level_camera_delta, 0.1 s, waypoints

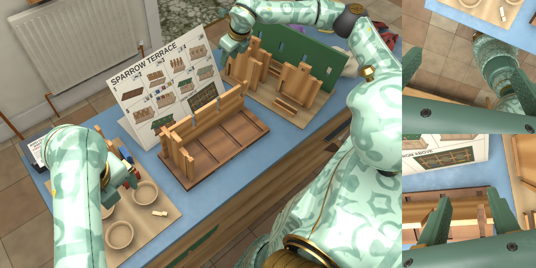R 95 754 809, -15 98 14, 70 1 72, 44. L -185 603 230, 0 100 0, 67 0 74, 110. Base. Camera 1005, 0 83 55, 100 0 0

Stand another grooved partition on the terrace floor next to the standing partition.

R548501581500504500500 L500500500 B500501500
